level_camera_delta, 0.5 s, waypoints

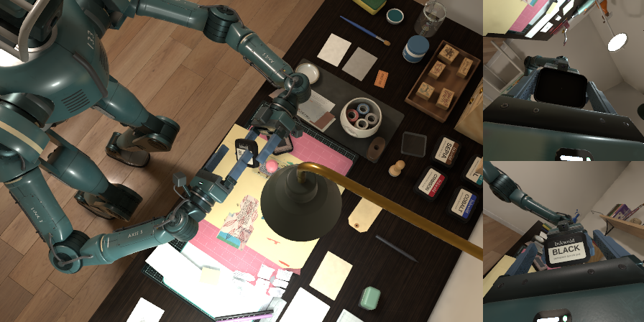R -1 1085 429, 57 -10 81, 47 -77 -42, 109. L 38 1107 433, -57 10 -82, 47 -77 -42, 92. Base. Camera 1312, 1 94 35, 100 -1 0

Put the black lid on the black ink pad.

R517507508500500500500 L500500500500500500497 B500500500
